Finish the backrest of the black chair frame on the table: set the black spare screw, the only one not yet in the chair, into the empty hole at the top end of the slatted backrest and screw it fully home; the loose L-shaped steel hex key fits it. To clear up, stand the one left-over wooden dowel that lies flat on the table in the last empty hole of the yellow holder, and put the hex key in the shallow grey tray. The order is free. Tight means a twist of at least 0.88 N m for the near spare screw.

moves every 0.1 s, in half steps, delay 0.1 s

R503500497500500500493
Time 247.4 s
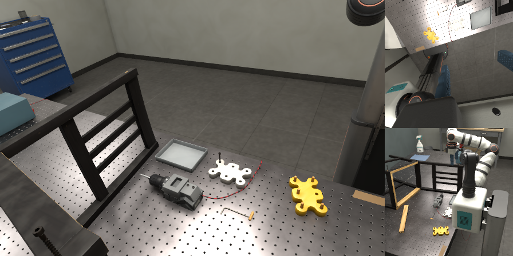C534 R543520406500600500414500551096e579486460

R488504497504494501500
R466512494512484503479
R440520492520472503500
R418528489524464503482
R406532489525458506500
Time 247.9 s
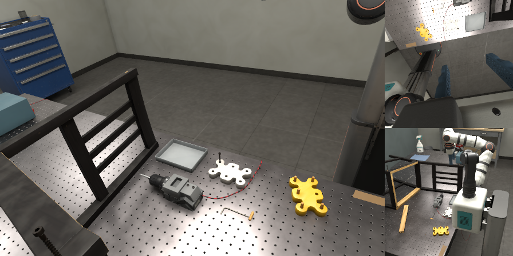C534 R531524405498599512406494533063e573484451

R401532492527454506497
R400532495525454506500
R399530495525454508500
R398530497523452507500
R399528495523450507500
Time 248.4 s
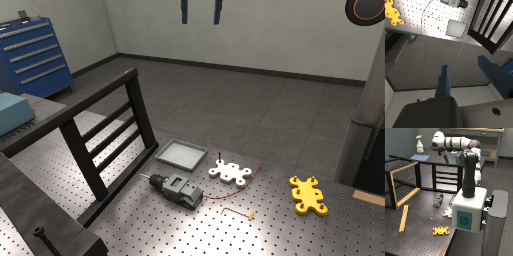C534 R503533404485594532401488488060e562484433

R396528496523448507500
R396528496521448507500
R396528498521446507500
R396528498522444509500
R398526499522444511500
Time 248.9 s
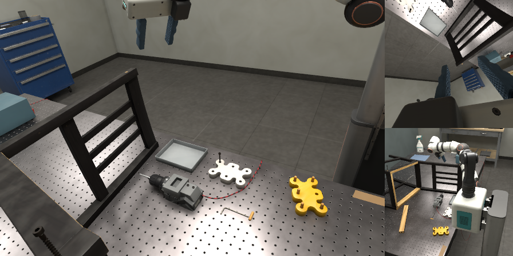C534 R474542403464585538420493440060e553492419

R402522500522444511500
R418518501519452508500
R440512501513464507500
R467504499507478506500
R490498500503490505500
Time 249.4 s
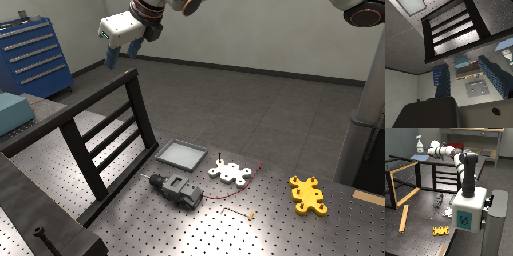C534 R455547403446578533448501415060e548501413

hold
hold
hold
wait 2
R506498499
hold
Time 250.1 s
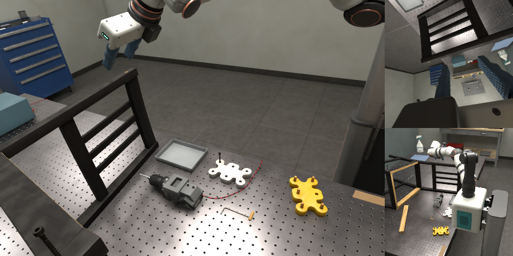C534 R454546403445577533449500414060e548501414

R506498501
hold
hold
hold
R504502501
R506510501e498514500
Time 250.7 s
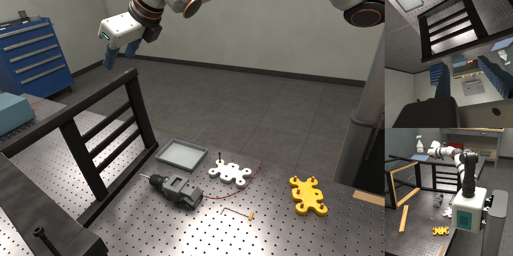C534 R455546403445577533449500414060e548501414

R506518501e500522500
R504522501e498530500
R504528501e499534498
R504536501e498540500
R504542501e498544500
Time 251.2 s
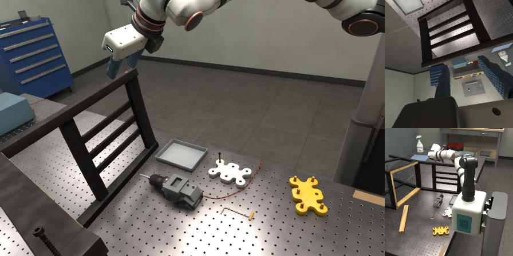C534 R455554403445577533449500414060e548509414

R504550501e498546501
R504550501e498546501
R504542501e498544500
R504540501e498542500
R504536501e500540500
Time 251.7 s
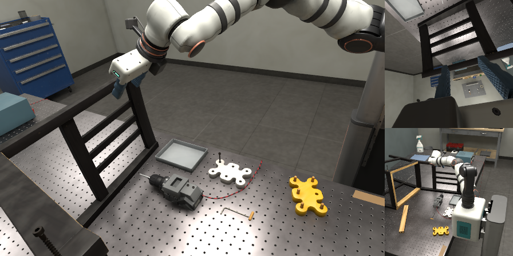C534 R455567403445577533449500414060e548520414

R504532501e500540500
R504534501e500540500
R506536501e500540500
R504540501e498542500
R504538501e498542500
